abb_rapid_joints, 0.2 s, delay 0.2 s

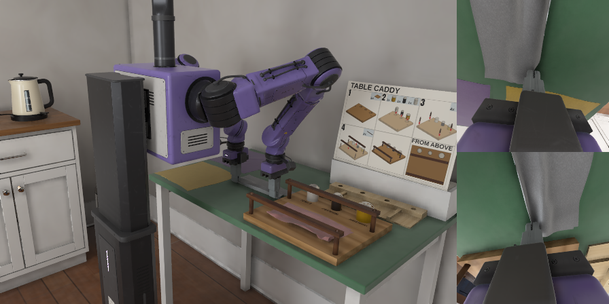R joints 112 23 36 115 -76 -48 3, 405 -125 19, 3 0 -100, 100 4 3, 2. L joints 102 23 50 112 -79 -62 17, 395 73 18, 3 0 -100, -100 -4 -3, 2. Torso joints 778. Base. Camera -544 -1011 567, 61 74 -29, 77 -64 1
T_ROB_R: MoveAbsJ [112.5,22.6,36.1,115.0,-76.5,-47.9,2.8], vmax, fine, tool0;
T_ROB_R: g_MoveTo 2.1;
T_ROB_L: MoveAbsJ [101.5,22.9,49.7,112.3,-79.0,-61.8,16.9], vmax, fine, tool0;
T_ROB_L: g_MoveTo 2.0;
Set_torso [778.0];
Set_base [0.0,0.0,0.0];

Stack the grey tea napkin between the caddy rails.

T_ROB_R: MoveAbsJ [116.6,24.6,37.9,115.4,-66.8,-52.8,-2.7], vmax, fine, tool0;
T_ROB_R: g_MoveTo 2.9;
T_ROB_L: MoveAbsJ [105.9,24.6,51.5,113.1,-70.4,-65.1,12.9], vmax, fine, tool0;
T_ROB_L: g_MoveTo 2.9;
